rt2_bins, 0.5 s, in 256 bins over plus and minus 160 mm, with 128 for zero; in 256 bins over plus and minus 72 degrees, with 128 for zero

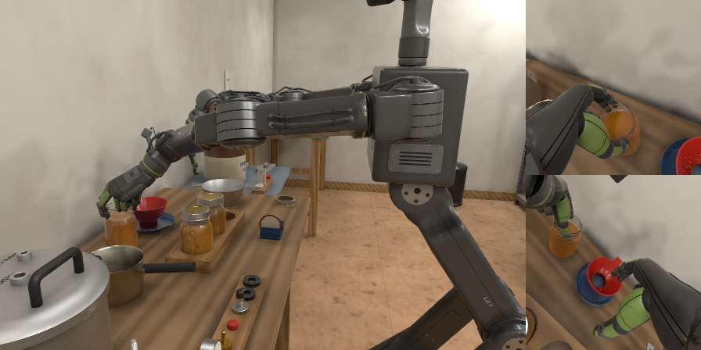R 640 -84 176, -3 0 -100, 97 25 -3, 89, tips 15 -5 124, 24 99 125, 6 98 126, -10 41 66, -21 39 59. L 723 104 121, 33 -27 -90, -64 -77 0, 58, tips 16 -12 124, 24 -84 125, 6 -84 125, -10 -43 56, -22 -41 51. Base. Camera 166 1009 500, 19 -94 -27, -98 -20 1

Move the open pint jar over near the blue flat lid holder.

0 128 128 128 128 128 128 20 128 128 128 128 128 128 128 128 128 128 128 128 128 128 128 128 128 148 128 128 128 143 128 129 129 129 127 128 128 128 128 128 128 128 128 128 128 128 128 128
